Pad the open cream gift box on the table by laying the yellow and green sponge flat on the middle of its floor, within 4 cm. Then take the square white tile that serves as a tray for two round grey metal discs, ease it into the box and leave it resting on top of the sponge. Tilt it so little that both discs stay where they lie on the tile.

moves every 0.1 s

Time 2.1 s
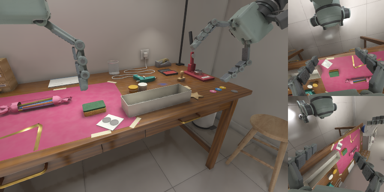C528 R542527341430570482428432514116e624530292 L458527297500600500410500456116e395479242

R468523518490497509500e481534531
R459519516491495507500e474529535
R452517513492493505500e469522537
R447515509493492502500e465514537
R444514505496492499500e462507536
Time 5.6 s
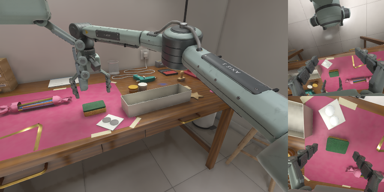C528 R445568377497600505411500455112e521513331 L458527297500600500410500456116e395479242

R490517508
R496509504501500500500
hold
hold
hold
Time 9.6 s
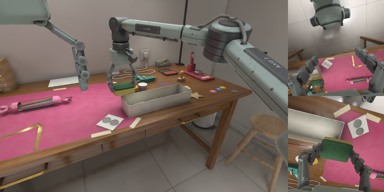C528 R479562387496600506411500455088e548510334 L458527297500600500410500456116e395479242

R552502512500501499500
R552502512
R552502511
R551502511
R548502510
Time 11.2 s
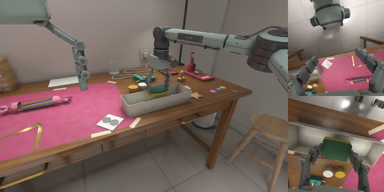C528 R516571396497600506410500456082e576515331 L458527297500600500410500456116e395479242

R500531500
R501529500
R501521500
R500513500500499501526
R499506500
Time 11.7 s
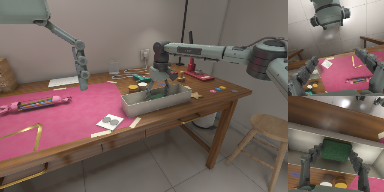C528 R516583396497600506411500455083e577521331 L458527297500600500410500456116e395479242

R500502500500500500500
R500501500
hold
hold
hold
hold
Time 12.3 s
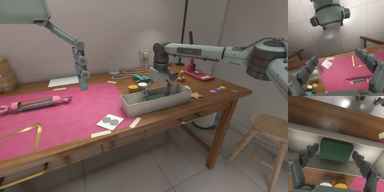C528 R516583396497600506411500455108e577521331 L458527297500600500410500456116e395479242

R500492500
R499483499
R494472496
R489465492500499500497
R483472488500494499500
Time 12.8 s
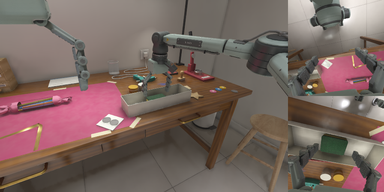C528 R513572394497600506411500455108e576517331 L458527297500600500410500456116e395479242

R478483484499489499500
R469492477498486499500
R462495472498485499492e484493503
R459496470499484499500e480492504
R458496469499484499500e478493504
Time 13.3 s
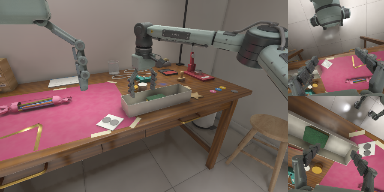C528 R496566381498600504425501433100e568513332 L458527297500600500410500456116e395479242

R458497468498484499500
R459497469498484499495
R463499472498483499500
R467502475499484499500
R471509478499487499500
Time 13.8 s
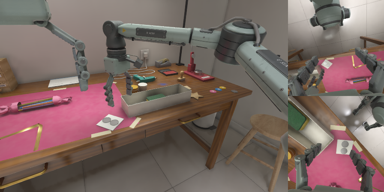C528 R475566365500600501450501414095e554511334 L458527297500600500410500456116e395479242

R475517481499490500500
R481530487499494500500e488509502
R487539491
R494533495
R498522498
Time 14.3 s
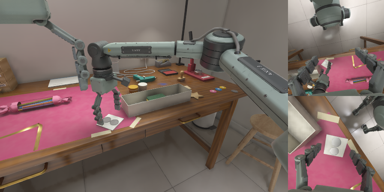C528 R466581358501600500459500409095e547517336 L458527297500600500410500456116e395479242

R500510500
hold
hold
hold
R500501501
R501503502
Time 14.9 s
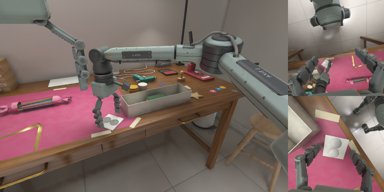C528 R466584358500600500458500409095e548518336 L458527297500600500410500456116e395479242

R501505503
R500505502
R500505500
R500505500
R500505500
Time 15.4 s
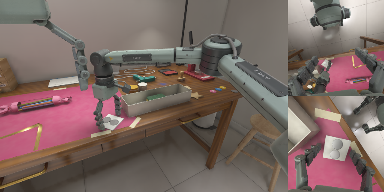C528 R466586359500600500458500409095e547519336 L458527297500600500410500456116e395479242

R500505500
R500505500
R500505500
R500507500500500500497
R500500500
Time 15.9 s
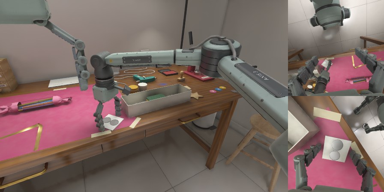C528 R466588359500600500458500409096e547520337 L458527297500600500410500456116e395479242

hold
hold
hold
hold
hold
R500501500500500500490
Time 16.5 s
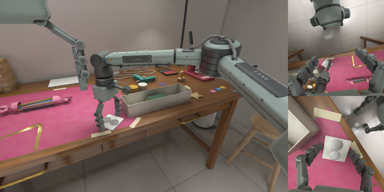C528 R466587359500600500458500409093e548520336 L458527297500600500410500456116e395479242

R500501500500500500490
R500503501500500500484
R501504501
hold
hold
hold
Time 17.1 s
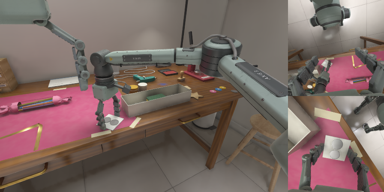C528 R465586359500600500458500409079e548520337 L458527297500600500410500456116e395479242

R501505500500500500492
hold
hold
R501501500
R501495500
R500483500
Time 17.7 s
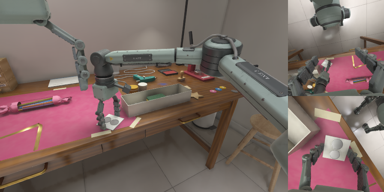C528 R466586359500600500458500409079e548519336 L458527297500600500410500456116e395479242

R500471500
R501463501
R503460503
R508466506
R513475510500502499500
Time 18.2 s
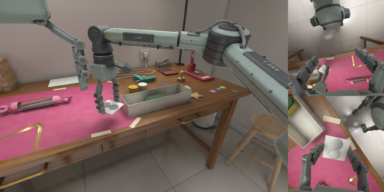C528 R467567360500600500458500409079e549512335 L458527297500600500410500456116e395479242

R518485513500507500500
R522493516500512500500
R529499521500514500500e519498498
R535503526500515500500e522500498
R538504528500515500500e523503498
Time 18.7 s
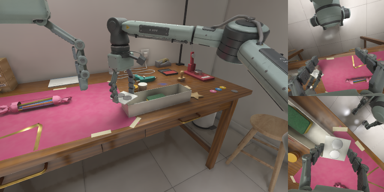C528 R481563371500600500440500420079e558511334 L458527297500600500410500456116e395479242

R539505529500515499500
R539505529500515499500
R539505528500515500500
R539504527500515500500
R537504527501515499500
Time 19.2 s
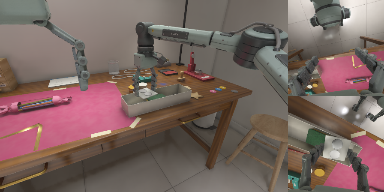C528 R503566386499600499420499441079e568514333 L458527297500600500410500456116e395479242

R532503524501512499500
R526503519500510500500
R518502513500507500500
R510501508501504499500
R504500503
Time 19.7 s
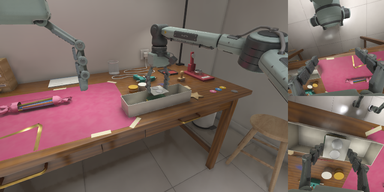C528 R515568396500600500411500455079e571516332 L458527297500600500410500456116e395479242

hold
R500500500500500500500
hold
hold
R500503500
R500508500
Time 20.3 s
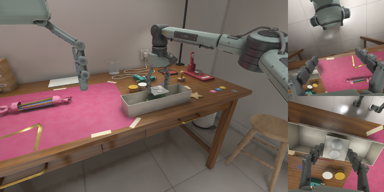C528 R516568396500600500411500455079e571516332 L458527297500600500410500456116e395479242

R500515500e501501500
R500518500e502504500
R500516500500500501500e503505500
R500513500e503506500
R500509500
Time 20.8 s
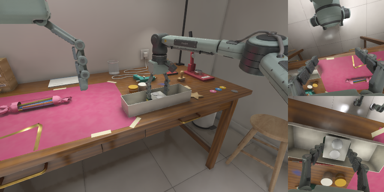C528 R516576396500600500411500455079e572518332 L458527297500600500410500456116e395479242

R499507500500500500515
hold
hold
R500502500
hold
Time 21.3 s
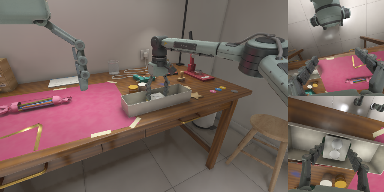C528 R515578396500600500411500455083e572519333 L458527297500600500410500456116e395479242

hold
hold
hold
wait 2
R500492500
R500482500
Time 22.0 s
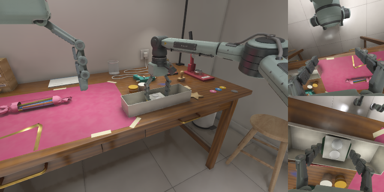C528 R516577396500600500410500455094e572519332 L458527297500600500410500456116e395479242

R500467498
R502457496
R504452492
R506455488
R506467489
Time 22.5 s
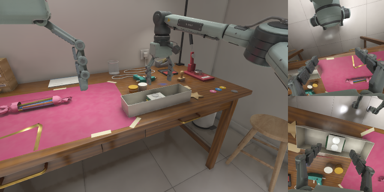C528 R517555393500600500411500455094e573511330 L458527297500600500410500456116e395479242

R504480492
R502491496
hold
R500500500
hold
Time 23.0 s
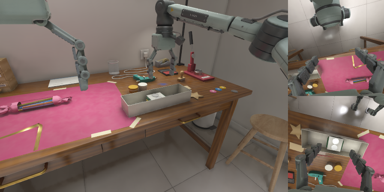C528 R518549390500600500411500455094e574509329 L458527297500600500410500456116e395479242

hold
hold
hold
hold
hold
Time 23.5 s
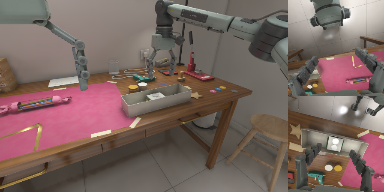C528 R518549390500600500410500455094e574509330 L458527297500600500410500456116e395479242

done
